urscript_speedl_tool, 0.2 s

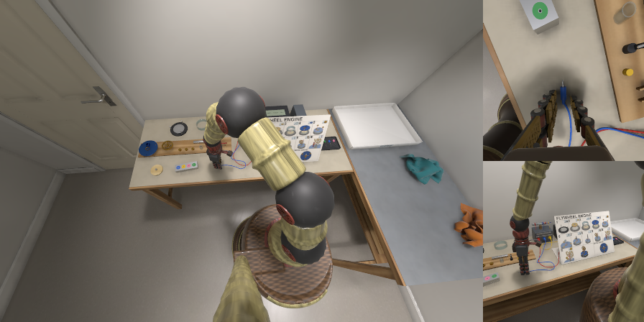R -137 900 437, -1 100 0, 17 0 99, 26. Base. Camera 927, 0 89 45, 100 0 0

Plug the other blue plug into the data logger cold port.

speedl(in_tool([0.000, -0.001, 0.025, 0.00, 0.00, 0.00]), a=5)
rq_move(204)
set_base([0.000, 0.000, 0.00])
